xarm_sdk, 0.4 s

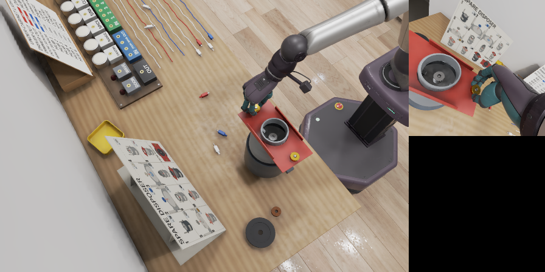R 635 -126 235, 0 1 -100, 100 -3 0, 17, tips 10 30 124, 25 60 125, 7 64 125, -10 40 60, -21 39 55. Base. Camera 1023 260 1207, -18 -37 -91, -85 53 -5
arm.set_servo_cartesian([635.0, -126.1, 234.7, -179.8, -0.3, 88.3])
arm.set_gripper_position(150)
arm.move_thumb(9.7, 30.1, 123.7)
arm.move_index(25.3, 60.0, 124.9)
arm.move_middle(6.6, 64.1, 125.1)
arm.move_ring(-10.0, 40.0, 60.2)
arm.move_little(-20.8, 39.4, 54.6)
base.move(0.0, 0.0, 0.0)

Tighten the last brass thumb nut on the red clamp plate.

arm.set_servo_cartesian([635.4, -127.2, 236.0, -179.8, 0.2, 62.6])
arm.set_gripper_position(17)
arm.move_thumb(20.9, 60.9, 110.8)
arm.move_index(21.6, 46.8, 120.1)
arm.move_middle(5.3, 48.0, 118.1)
arm.move_ring(-10.0, 41.0, 57.2)
arm.move_little(-21.2, 40.5, 52.0)
